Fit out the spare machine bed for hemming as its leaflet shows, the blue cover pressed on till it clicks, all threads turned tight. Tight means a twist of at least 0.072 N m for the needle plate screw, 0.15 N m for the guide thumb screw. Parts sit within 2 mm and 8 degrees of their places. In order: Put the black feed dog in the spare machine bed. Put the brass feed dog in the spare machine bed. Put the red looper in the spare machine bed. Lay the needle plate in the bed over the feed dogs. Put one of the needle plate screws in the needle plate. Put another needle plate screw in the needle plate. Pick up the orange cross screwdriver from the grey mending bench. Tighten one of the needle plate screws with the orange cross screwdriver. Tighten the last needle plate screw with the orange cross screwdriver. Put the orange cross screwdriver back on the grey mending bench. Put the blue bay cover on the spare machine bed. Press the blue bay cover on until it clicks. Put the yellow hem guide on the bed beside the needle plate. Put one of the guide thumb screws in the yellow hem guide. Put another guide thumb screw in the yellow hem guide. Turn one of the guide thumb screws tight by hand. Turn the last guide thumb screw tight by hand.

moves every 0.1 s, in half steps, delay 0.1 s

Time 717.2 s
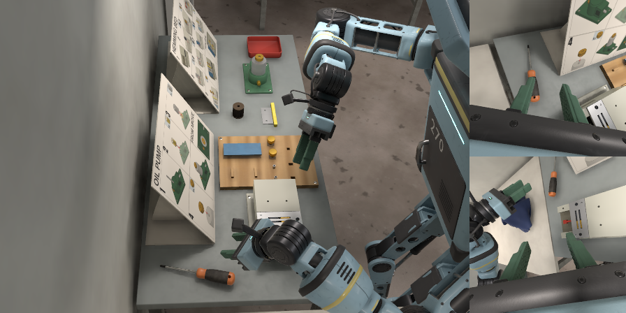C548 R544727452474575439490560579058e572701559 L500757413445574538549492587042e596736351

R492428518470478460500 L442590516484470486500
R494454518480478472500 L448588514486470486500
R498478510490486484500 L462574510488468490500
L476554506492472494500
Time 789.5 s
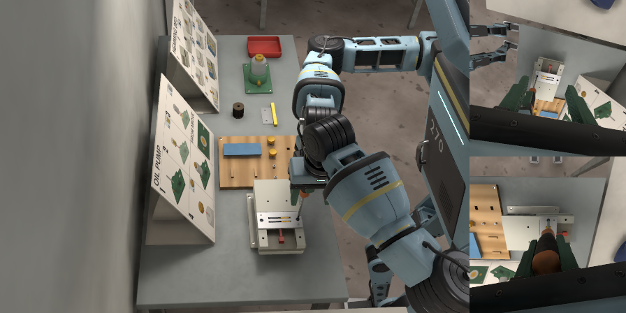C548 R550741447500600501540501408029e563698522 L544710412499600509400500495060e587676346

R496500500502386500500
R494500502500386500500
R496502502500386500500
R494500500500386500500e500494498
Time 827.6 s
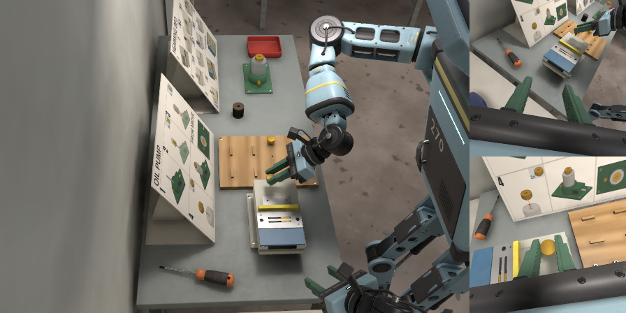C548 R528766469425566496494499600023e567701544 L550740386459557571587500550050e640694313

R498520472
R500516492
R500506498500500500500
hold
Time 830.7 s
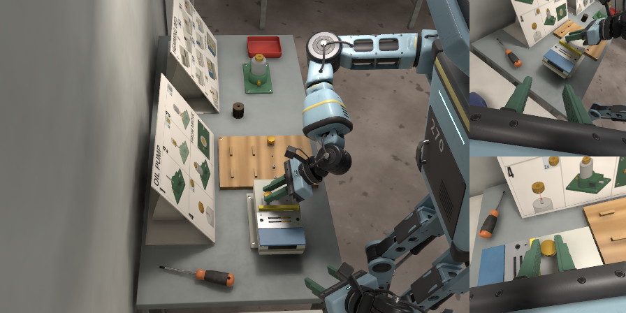C548 R527771461425566497494498600023e565706535 L550740386459557571587500550050e640694313

R498498500500500502500
hold
hold
R498498500500500500511
hold
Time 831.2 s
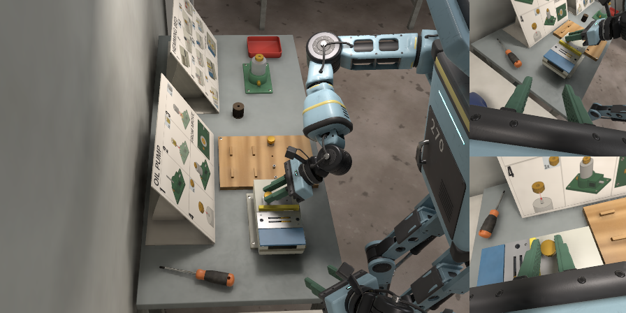C548 R527771461425566497494498600023e565706534 L550740386459557571587500550050e640694313

hold
hold
R502490500
R502466500
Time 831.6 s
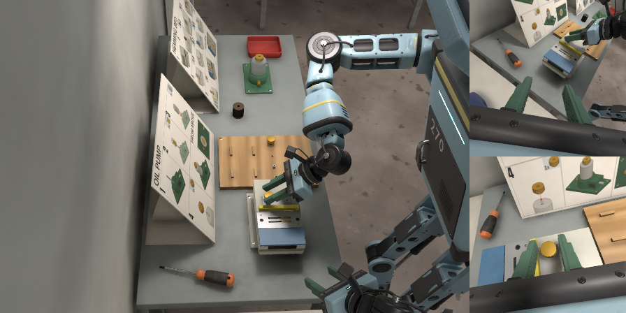C548 R526771461425566497494498600034e565705534 L550740386459557571587500550050e640694313

R502456516
R504466544
R506480574500500500508
R508490598
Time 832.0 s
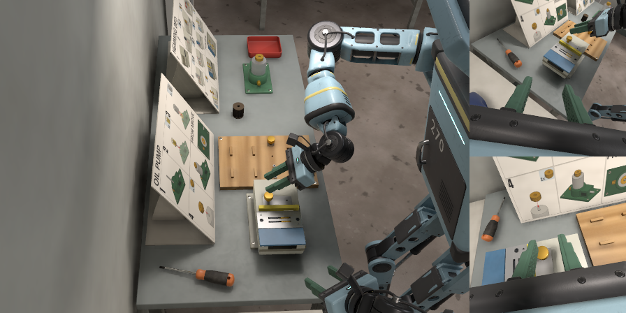C548 R527763467425566497494498600034e565701540 L550740386459557571587500550050e640694312

R510504606498500500500
R510518606e546494598
R510528606e552498592
R508532606e558502590
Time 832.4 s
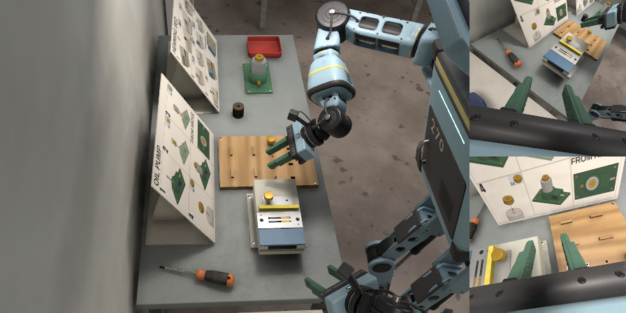C548 R529765490425566496494499600042e574699561 L550740386459557571587500550050e640694313

R510538604500500500500e564508584
R508536604e570506580
R508536606e576504574
R508536606e578504568
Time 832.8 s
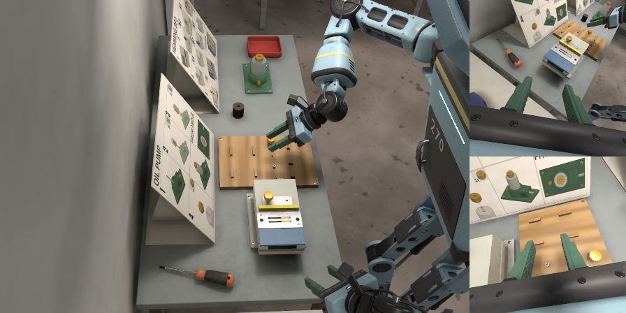C548 R531772511425565496494499600042e588699580 L550740386459557571587500550050e640694313

R508532590498500500500
R508530568e558514538
R504520542e538514522
R500508518
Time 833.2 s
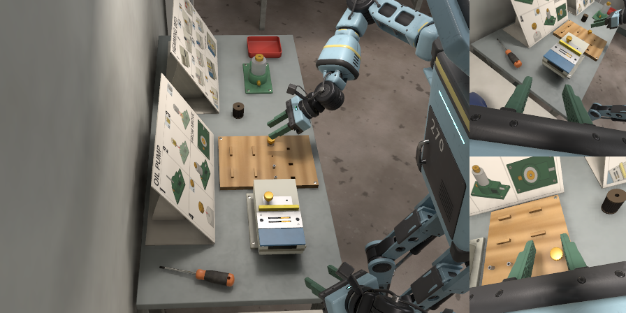C548 R533780532425566496494500600042e603701592 L550740386459557571587500550050e640694313

hold
hold
R500500498
hold
R500504500
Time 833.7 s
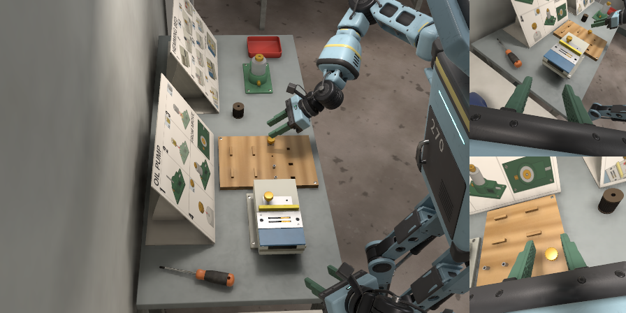C548 R533780533425566496494500600042e605702593 L550740386459557571587500550050e640694313

R502526500
R502546498502500500500
R502548498
R500536500
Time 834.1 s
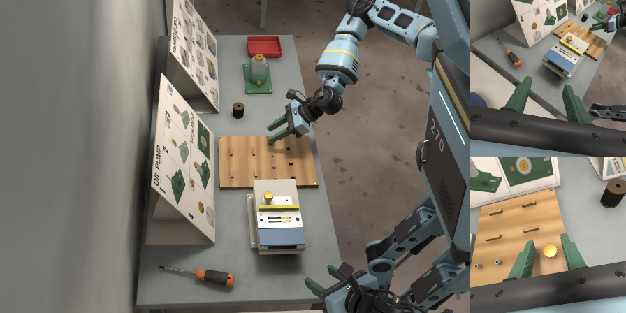C548 R534785532425566496494499600042e603705592 L550740386459557571587500550050e640694313

R500518500
R500506500
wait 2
R500500500500500500460
R500500500500500500460
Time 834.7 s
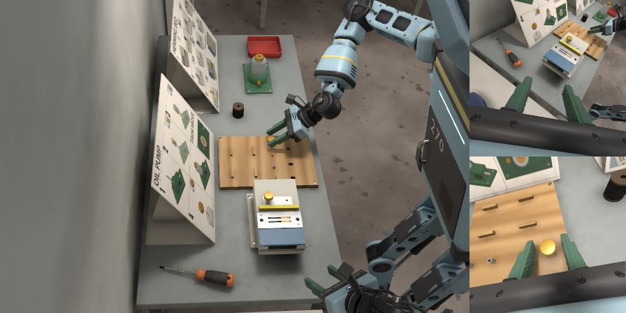C548 R534790532425566496494499600042e602707590 L550740386459557571587500550050e640694313

R500500500500500500460
R500500500500500500472
hold
hold
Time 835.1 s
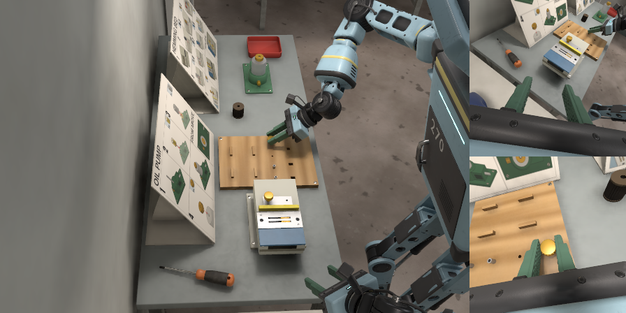C548 R534790532425566496494499600023e602707590 L550740386459557571587500550050e640694313

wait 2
R500488500
R502474496
R502460480
R504452460
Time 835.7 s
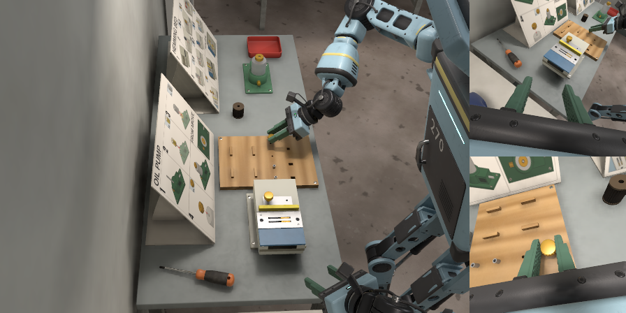C548 R534787532425566496494499600023e603706591 L550740386459557571587500550050e640694313

R506440440
R506434428e456480472
R506436418
R508446410502500500500
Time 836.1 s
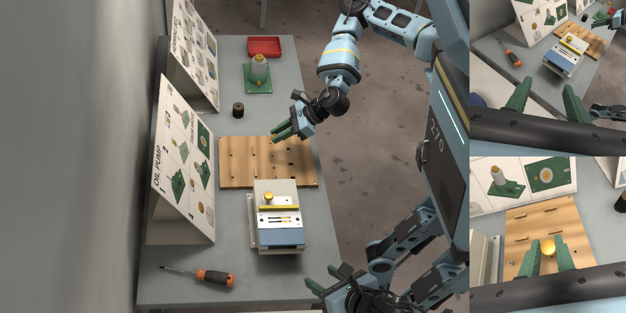C548 R535775520425566496494499600023e597703588 L550740386459557571587500550050e640694312

R510460402
R510476400
R510488396
R510494394e436512398
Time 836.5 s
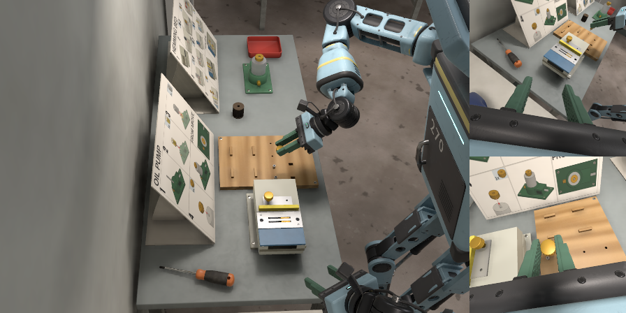C548 R537766496425566497494498600023e582702574 L550740386459557571587500550050e640695312

R510498394
R508500396
R510502398502500500500
R508500408
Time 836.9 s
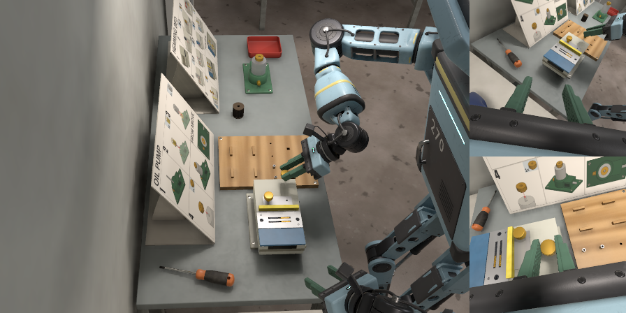C548 R539765473424565497494498600023e570706551 L550740386459557571587500550050e640694313

R506510440
R504520472
R500516492
hold
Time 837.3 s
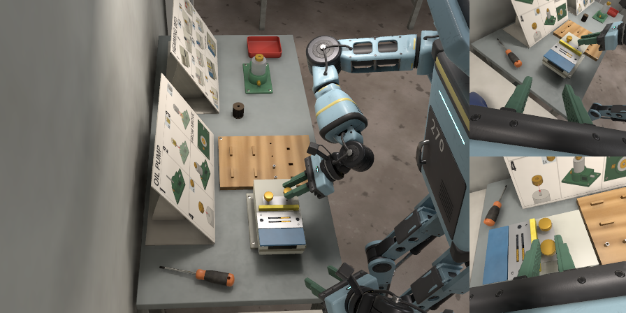C548 R540768461424565498494497600023e566710536 L550740386459557571587500550050e640694313

hold
hold
hold
R500504500
R500508500
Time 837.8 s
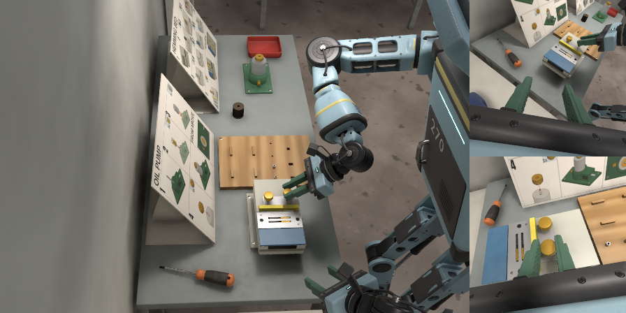C548 R540768461424565497494497600023e566711536 L550740386459557571587500550050e640694313

R502510500
R500508500
R500508500
R500508500
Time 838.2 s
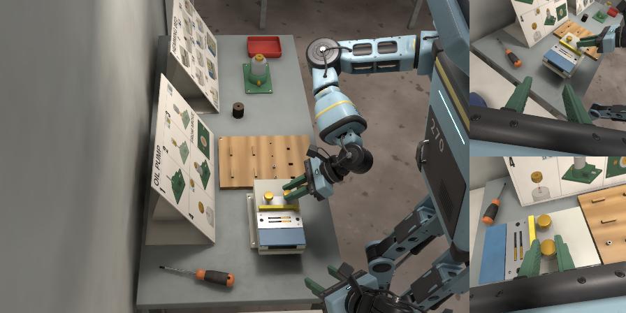C548 R540770461424565497494497600023e567712536 L550740386459557571587500550050e640694313

hold
hold
hold
R500500500500500500511
hold
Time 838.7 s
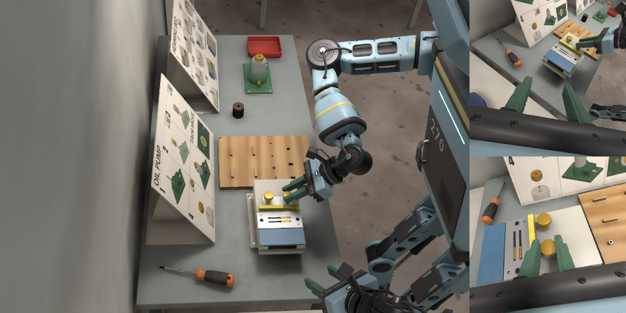C548 R540771461424565497494497600023e567712536 L550740386459557571587500550050e640694313

hold
hold
R500488500
R502466500
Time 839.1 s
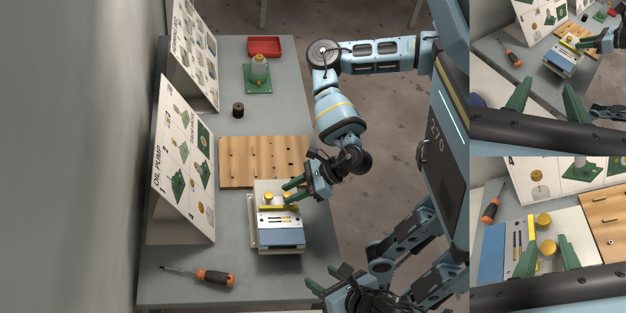C548 R540771461424565497494497600034e567712536 L550740386459557571587500550050e640694313

R500464500500500490500
R500486500502500468500
R500504498506486450503
R502508496508464438500
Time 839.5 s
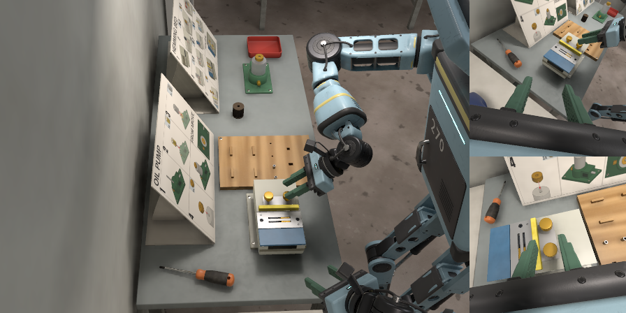C548 R540766461432573498494497600034e566708537 L550740386459557571587500550050e640694313

R504508496512448436500
R504504498518444438500
R506504500522442444500
R510506500522442454500
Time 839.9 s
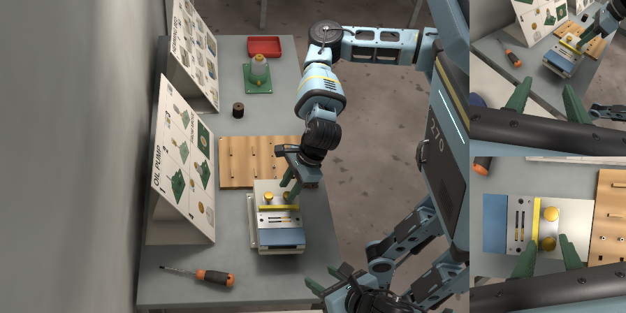C548 R540768461474596492460497592037e566701541 L550740386459557571587500550050e640694313

R508508502518452468500
R504504502508474486500
hold
hold
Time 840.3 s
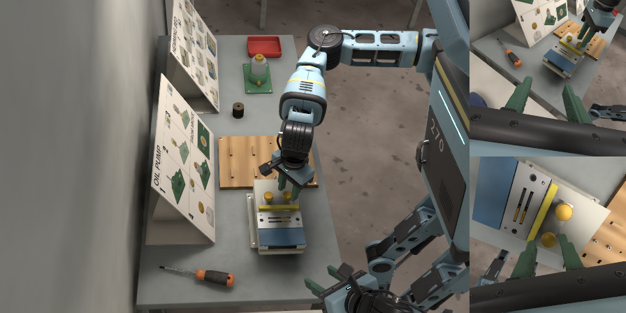C548 R542769461500600500433501574037e564700535 L550740386459557571587500550050e640694313

hold
R500508502502500500496
R502516502
R502518502
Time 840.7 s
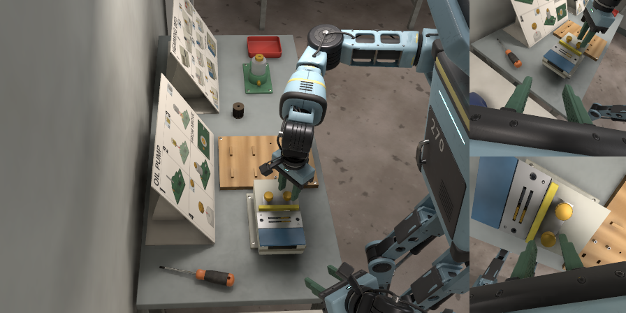C548 R542769461500600500433500574037e565701535 L550740386459557571587500550050e640694313

R500516502
R500508502
R500502500500500500467
hold
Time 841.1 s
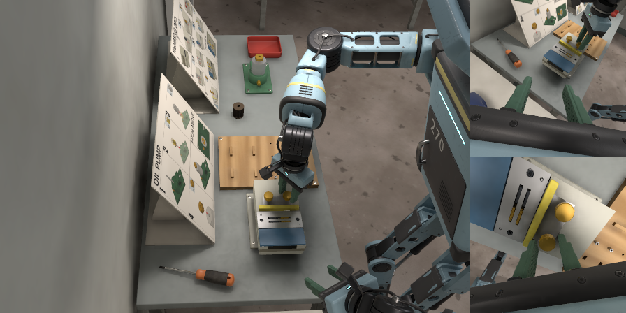C548 R542773462500600500432500574033e565702535 L550740386459557571587500550050e640694313

hold
hold
R500500500500508500500
R500500500500550500500
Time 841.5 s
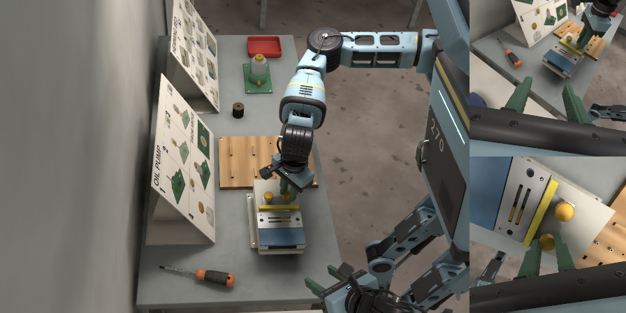C548 R542773462500600500433500574023e565702535 L550740386459557571587500550050e640694313

R500500500500594500500e500502502
R498500500500612500500
R498500502500610498500
R498500502500586498500
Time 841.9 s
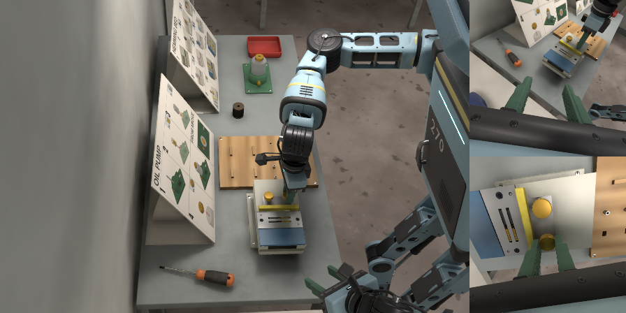C548 R542773462500600500495500600023e565703535 L550740386459557571587500550050e640694312

R498500502500556500500
R498500502500542500500e500496502
R498500504500538500500
R498500504500538500500
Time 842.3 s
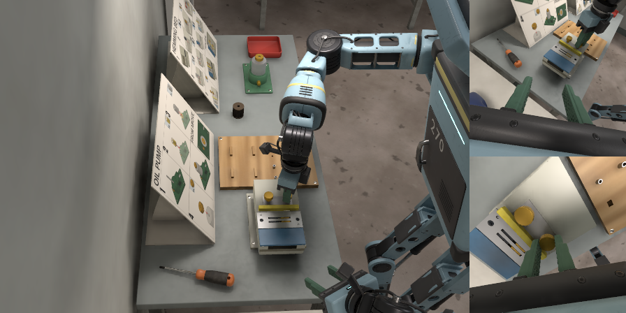C548 R542773461500600500537500593023e565704535 L550740386459557571587500550050e640694312

R498500504500542500500
R498500504500568500500
R498500504502600500500
R498500504502614498500e502504502
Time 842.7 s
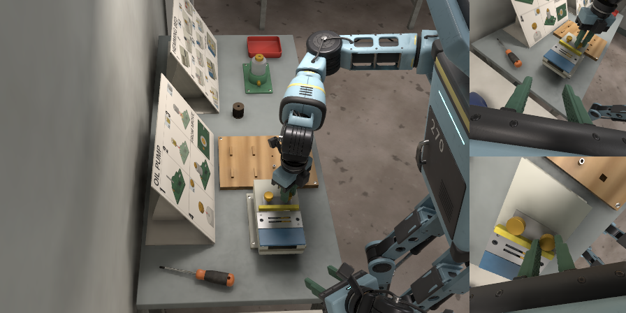C548 R542773461500600499574500567023e565705535 L550740386459557571587500550050e640694312

R500500506500616498500
R500500506502618498500
R500500506502618496500
R502500506502618496500e502508502
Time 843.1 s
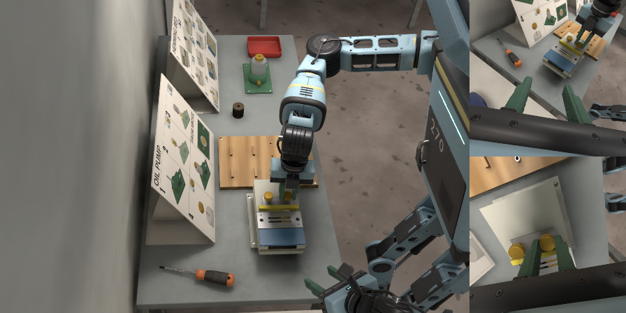C548 R542773461500600499599500486023e566708535 L550740386459557571587500550050e640694313

R502500506502618498500
R502500506502618496500
R504500506500618496500e502510502
R504500506500618496500
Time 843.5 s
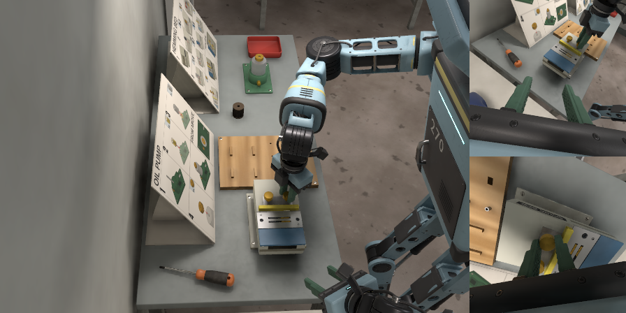C548 R542773461499600500551500414023e566710535 L550740386459557571587500550050e640694313

R504500504500618496500
R504500504500618496500
R504498504500618498500e504512502
R504498502500616498500
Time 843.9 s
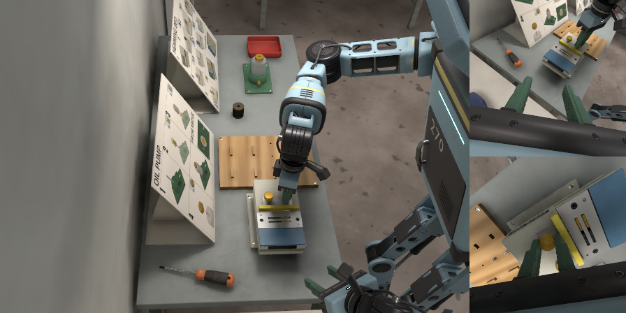C548 R542773462499600500465500406023e567713535 L550740386459557571587500550050e640694313

R504498502500616498500
R502498502498616498500e504516500
R502498502498612498500
R502498500500574498500
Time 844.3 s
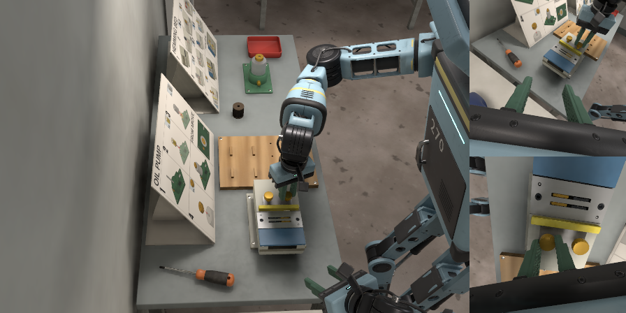C548 R542773462500600500405500468023e568716535 L550740386459557571587500550050e640694313

hold
R500498500500504500500
hold
hold
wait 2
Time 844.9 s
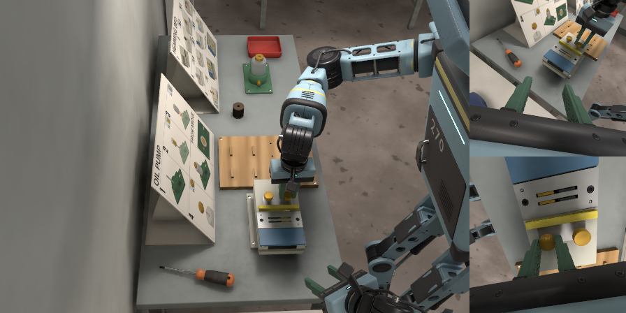C548 R542773462500600500401500489023e568718535 L550740386459557571587500550050e640694313

hold
R500496500
hold
hold
R500496500500500500510
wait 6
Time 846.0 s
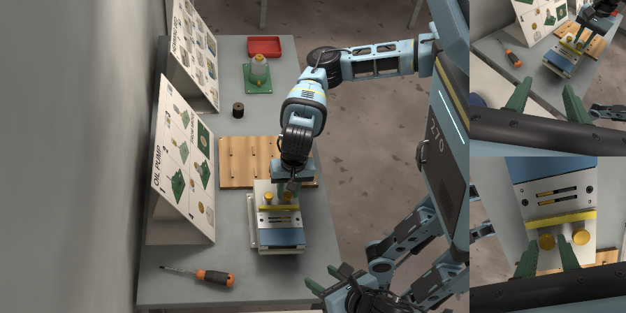C548 R542772462499600500401499489033e568718535 L550740386459557571587500550050e640694313

hold
R500502500500478500500
R500500500500432500500e496486502
R500500500500396500500
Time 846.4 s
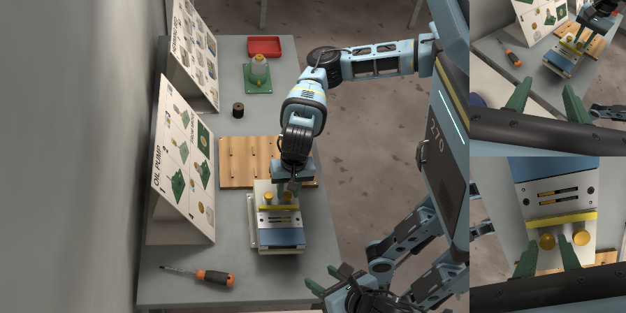C548 R542772462500600500402500482033e568718535 L550740386459557571587500550050e640694313

R500500502500382502500
R502500500500382502500e494482502
R500500500500384502500
R500500500500382500500
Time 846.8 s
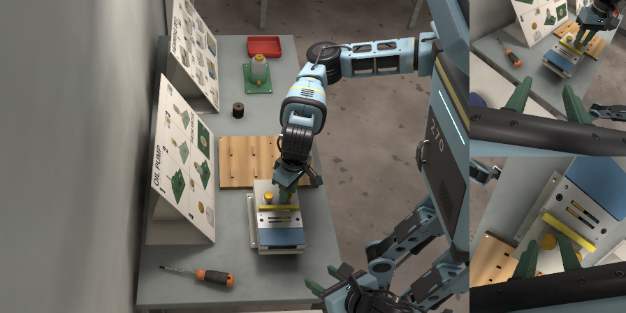C548 R542772462499600500447499416033e567714536 L550740386459557571587500550050e640694313

R500500500502384500500e496482498
R500500500500384502500
R500498500500384502500
R500500500500382502500e496486498
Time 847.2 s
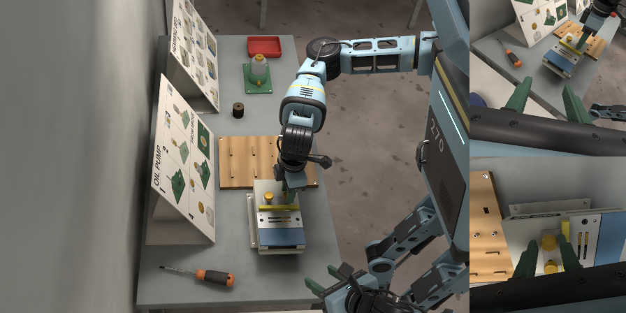C548 R542772462500600499532500405033e566711536 L550740386459557571587500550050e640694313

R500500498500382502500
R500500500500382502500
R502500500502382500500e498486498
R500500500502384500500
